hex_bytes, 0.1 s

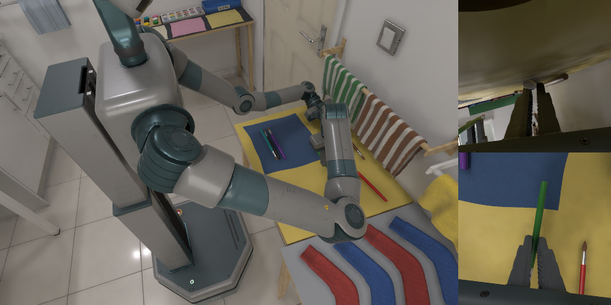R 301 824 599, 10 100 2, 97 -10 24, 10. L 402 864 771, 44 35 -83, 90 -12 42, 8. Base. Camera 1641, -7 77 63, 100 9 0

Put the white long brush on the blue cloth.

8E875D7E681E8007F2EEF800800800800800800F3F800800800
